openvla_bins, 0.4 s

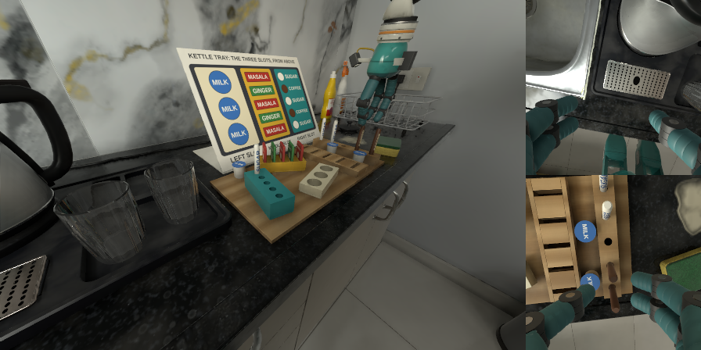R 260 -143 432, 3 81 59, 79 -38 49, 34, tips 0 -27 146, 12 25 147, -12 25 147. L -350 -15 14, 0 86 51, 66 -38 65, 70, tips 0 44 146, 12 -42 147, -12 -42 147. Base. Head -38 30. Camera 213, 0 -87 -50

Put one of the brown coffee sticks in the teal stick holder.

129 130 130 128 128 128 70 128 128 128 128 128 128 128 128 128 128 128 128 128 128 128 142 128 128 128 128 128 128 128 128 128 128 128 128 128 128
